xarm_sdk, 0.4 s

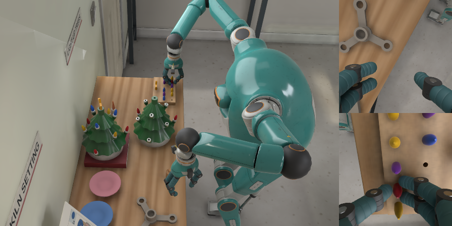R 363 -288 37, -1 0 -100, 100 0 -1, 8, tips 0 -13 146, 12 12 147, -12 13 146. L 328 452 200, 0 0 -100, -91 -42 0, 48, tips 0 33 146, 12 -32 147, -12 -32 147. Base. Camera 402 1207 1282, -2 -71 -70, -100 -2 4
right.set_servo_cartesian([362.7, -287.5, 37.0, -179.6, 0.2, 90.3])
right.set_gripper_position(54)
right.move_thumb(0.0, -12.7, 145.9)
right.move_index(11.5, 12.3, 146.7)
right.move_middle(-11.5, 12.7, 146.4)
left.set_servo_cartesian([328.4, 452.1, 200.3, 179.9, 0.0, -65.4])
left.set_gripper_position(321)
left.move_thumb(0.0, 32.9, 145.8)
left.move_index(11.5, -31.8, 146.7)
left.move_middle(-11.5, -31.7, 146.7)
base.move(0.0, 0.0, 0.0)

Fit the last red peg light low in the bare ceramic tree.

right.set_servo_cartesian([362.7, -287.5, 37.2, -179.6, 0.2, 90.3])
right.set_gripper_position(5)
right.move_thumb(0.0, -12.0, 145.2)
right.move_index(11.5, 4.8, 146.8)
right.move_middle(-11.5, 5.9, 146.5)
left.set_servo_cartesian([328.4, 451.8, 200.1, 179.9, 0.0, -65.4])
left.move_thumb(0.0, 33.1, 145.8)
left.move_index(11.5, -31.9, 146.6)
left.move_middle(-11.5, -31.8, 146.7)
